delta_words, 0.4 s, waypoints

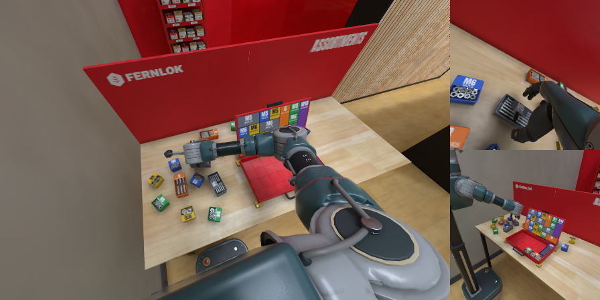R -131 641 399, 0 100 0, -4 0 100, 74, tips 15 2 124, 24 91 125, 6 92 126, -10 40 66, -22 39 60. Base. Head -20 55. Camera 712, 0 82 57, 100 0 0

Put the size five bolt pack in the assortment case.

R right 1 down 2 near 1 tipaway 0 close 1t501500500i500499500m500499500r500500500l500500500 B500499500
